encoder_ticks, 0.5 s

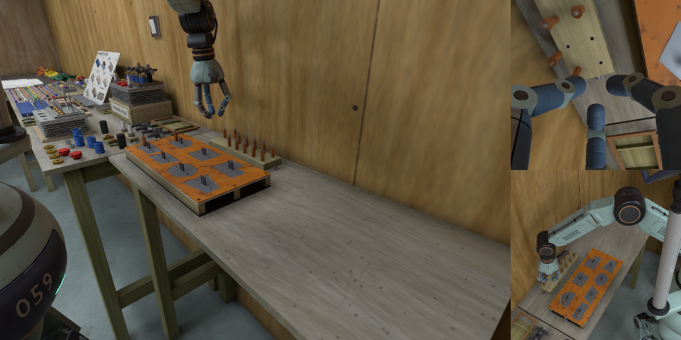R joints -67 48 76 -13 48 -94, 239 579 80, 8 7 -99, -98 19 -7, 23, tips 0 -19 146, 17 10 146, -17 10 146. Torso joints 279. Base. Camera 343 -292 289, 2 91 -42, 100 -3 -2
1285,2590,2918,1899,2594,975,23,0,-19,146,17,10,146,-17,10,146,279,0,0,2048

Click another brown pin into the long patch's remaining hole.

1334,2679,2785,1909,2622,1066,23,0,-19,146,17,10,146,-17,10,146,279,0,0,2048
